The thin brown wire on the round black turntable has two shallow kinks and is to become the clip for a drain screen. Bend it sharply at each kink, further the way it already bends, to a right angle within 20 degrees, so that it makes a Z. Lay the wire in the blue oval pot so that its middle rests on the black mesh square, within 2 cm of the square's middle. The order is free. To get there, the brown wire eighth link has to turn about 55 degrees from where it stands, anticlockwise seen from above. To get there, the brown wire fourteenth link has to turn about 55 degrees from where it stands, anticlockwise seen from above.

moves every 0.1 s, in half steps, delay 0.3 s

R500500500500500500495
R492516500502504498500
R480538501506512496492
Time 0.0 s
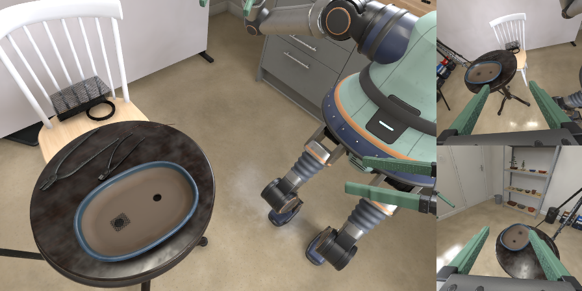C552 R508570390472535411405503531080e542614466 L567598314431553549566519573080e660612264

R466564501508522494500
R456582501510528492492
R452592502512530490500
R452592502514530490492
R452592504514532490500
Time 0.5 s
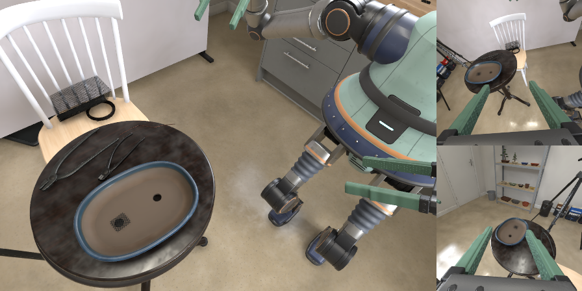C552 R503580391463540416409505542064e545618466 L567598314431553549566519573080e660612264

R452592504514532490492
R452594504514532490500
R452592506512532490492
R452592506512532490500
R452594506514532490492
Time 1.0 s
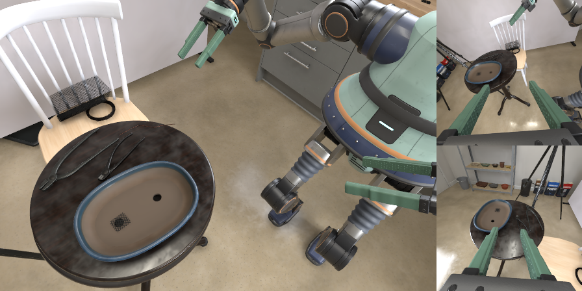C552 R490606391446554435426507567044e553625466 L567598314431553549566519573080e660612264

R454592505514532490500
R454592505514532490496
R454590505512528492500
R456592501508522494500
R462584497506514496500
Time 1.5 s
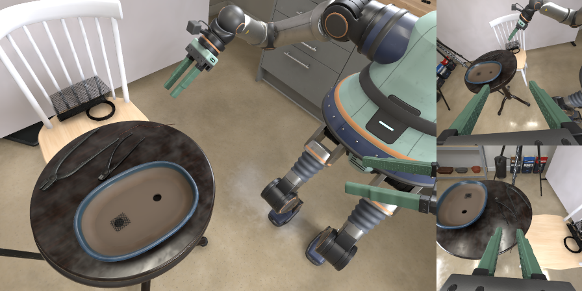C552 R477632392437567461450504586025e554626466 L567598314431553549566519573080e660612264

R470570493
R478552493500502500500
R484538495
R492522496
hold
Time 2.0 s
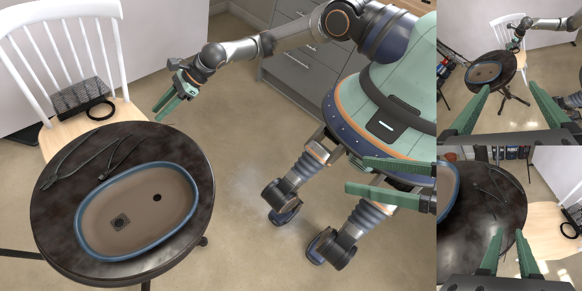C552 R467654391435572474463500593025e551630459 L567598314431553549566519573080e660612264

hold
hold
hold
R500512502500500500497
R500524502
R500526502
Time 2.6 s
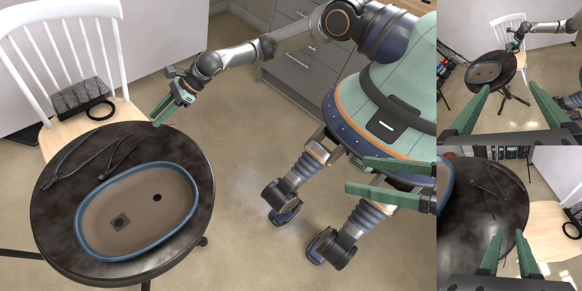C552 R466658391435572474463500593025e551632458 L567598314431553549566519573080e660612264

R500520500
R502514500
R502510500
R500506500
hold
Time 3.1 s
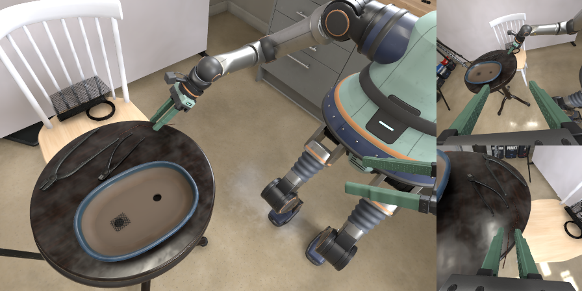C552 R466663391435571474463500593022e553633457 L567598314431553549566519573080e660612264

hold
R500502500500500500479
hold
hold
hold
hold
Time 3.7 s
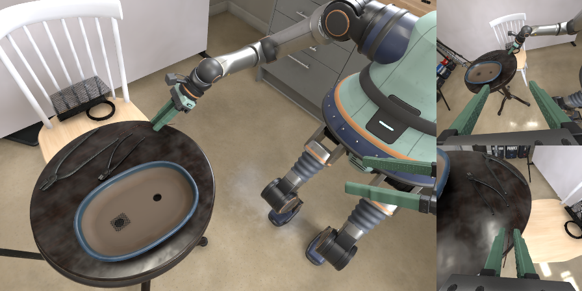C552 R466664391435571474463500593012e553633457 L567598314431553549566519573080e660612264

hold
R500480498502490500500
R502458494504480504500
R508440486502474508500
R517436475502468508500 L498500500500500500495
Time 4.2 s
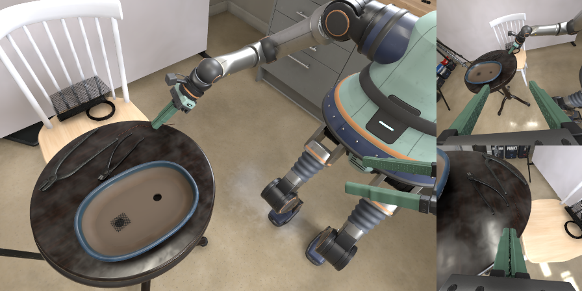C552 R466664391435571473462500592001e553633457 L567598314431553549566519573080e660612264

R525438463504464508500 L482506503498502500500
R529446455504464508500 L464514505496504500489
R532452451504464508500 L446520506494506502500
R534456449504464508500 L434522508494508502492
R536464449504464508500 L430524510494508502500
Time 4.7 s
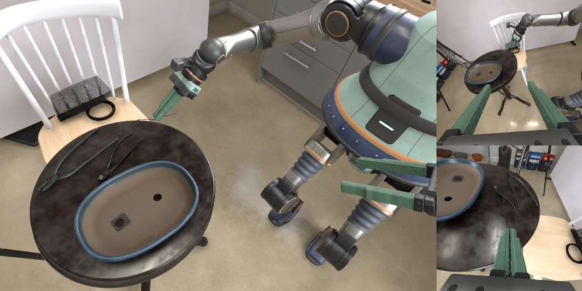C552 R470648385440568458438494578001e549624464 L564599315431553549567519572071e658612264

R536470451504464508500 L430524508492506502492
R535474453502466508500 L430524506492506502500
R535480453502466508500 L430522508494508502492
R533486453504464508500 L432524508494508502500
R535488455504464508500 L430524508492506502492
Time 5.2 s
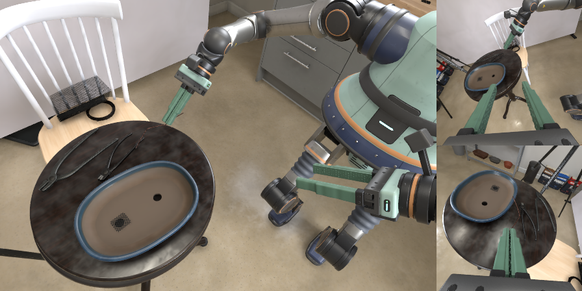C552 R480637371452566442416485553001e543617465 L546605317434555551571525566051e643613268

R535490455502464508500 L430524508492506500500
R535494455502464508500 L430524508492508502492
R535494457504464508500 L430526508494508502500
R535494457504466508500 L432528510494506502497
R535494457504466508500 L437532518494504502500
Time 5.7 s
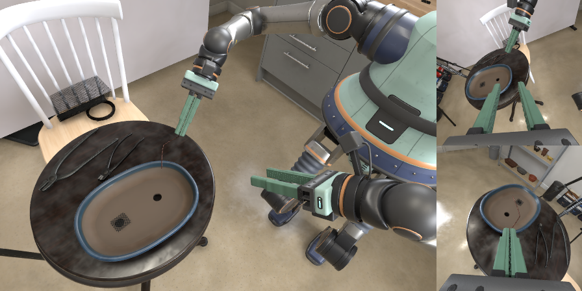C552 R489634358468565431405477522001e538613463 L527612319438558552576529558031e628611274

R535494457502464508500 L443536522
R535494457504464506500 L455534523498500500500
R535496459504466506500 L467530521
R527496467502472506500 L477524517
R519496477502480504500 L484516511
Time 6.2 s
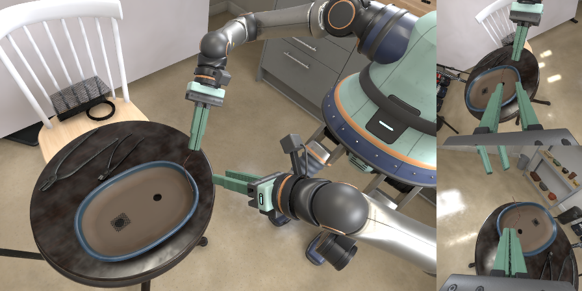C552 R499632347488566426405469489001e532614455 L510621324439560553578533553024e614608284

R510496488500490504500 L492508506
hold
R500500500500500500500
R500500500
L498502500
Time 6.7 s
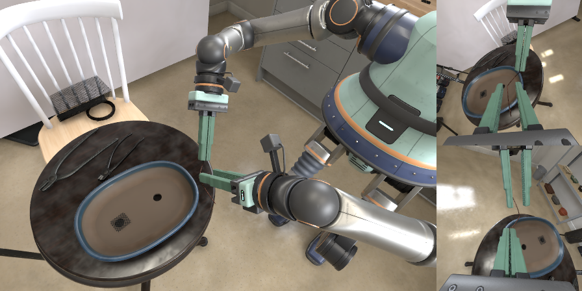C552 R504631340499567426411465470001e529616447 L505626327439560552578533553024e610608289

L492508500502504502500
L484516501502508504495
L484522499502506502500
L488522498502502502497
L492516498
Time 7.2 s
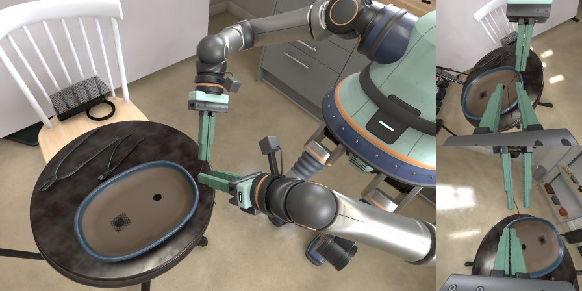C552 R504631340499567426411466470001e529616447 L504627327440559554579533552024e610609289

L496508498500500500500
L498502500
hold
hold
L500500500500500500483
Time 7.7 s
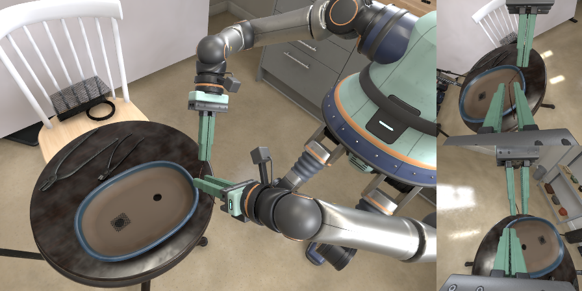C552 R504631340499567426411466470001e529616447 L502631327440558556580533550017e608609292

hold
hold
hold
hold
hold
R500500500500500500512
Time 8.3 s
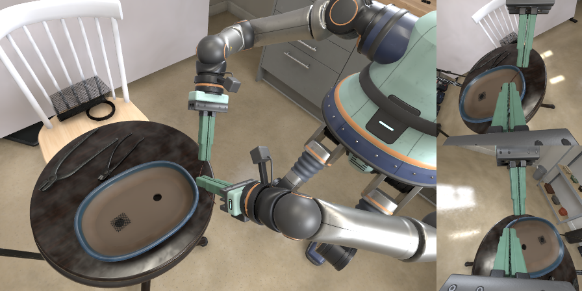C552 R504631340499567426411466470001e529616447 L502631327440558556580533550001e608609292

hold
hold
hold
R498502502500502500500
R496506504498506500500
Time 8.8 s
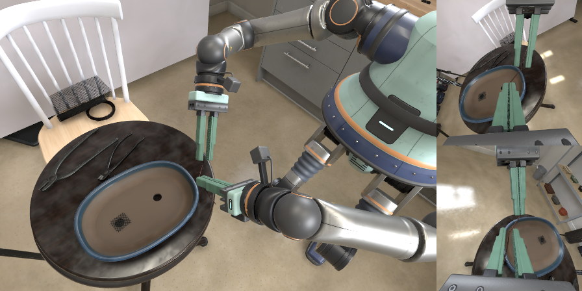C552 R504631340499567426411466470013e529616447 L502631327440558556580533550001e608609292

R496508502496506500487
hold
hold
hold
R504500500 L498500502
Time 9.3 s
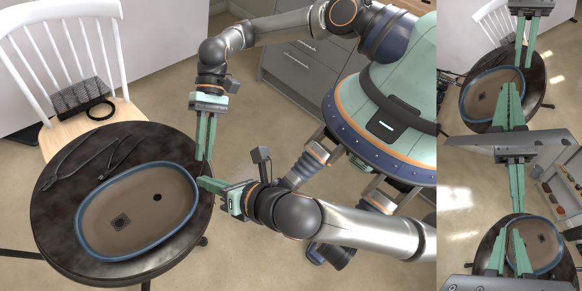C552 R504632340497566425410465474007e530616448 L502631327440558556580533550001e608609292

R508502498 L492498504500502500500
R512504494500498500500 L488496506498502500500
R514506492502496500500 L486494508
R514504490 L486494512500502500500
R514504488500496500500 L488494514
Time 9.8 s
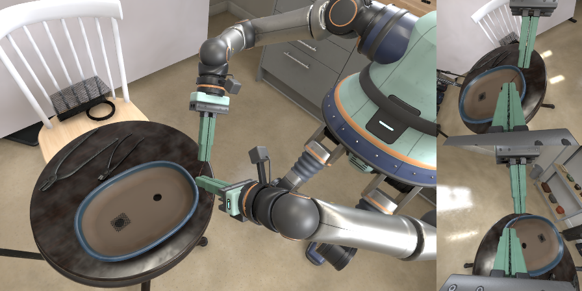C552 R504633340496566425410465474001e530617448 L501631327441558556580533550001e607608293

R512504486 L491496516500502500500
R509502484500496500500 L491498516500502500500
R508500486 L493498516
R504500490 L496498512500502502500
hold
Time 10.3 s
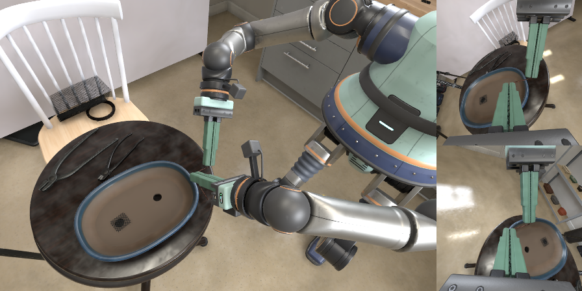C552 R507634337498567426411465471001e529618446 L498630329442559556581533548001e603605297

R500500498 L500500504
R500500500
hold
hold
L500498500500500500515
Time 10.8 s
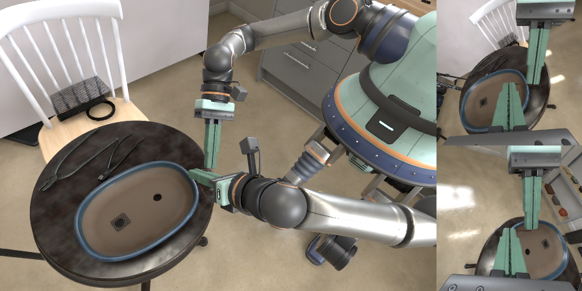C552 R508634337498567426411465470001e529618445 L497630330442559557581534547001e603605297

hold
L500500500
hold
L508492492500500500503
L521472481
R488502494500504498500 L539460461500500500510
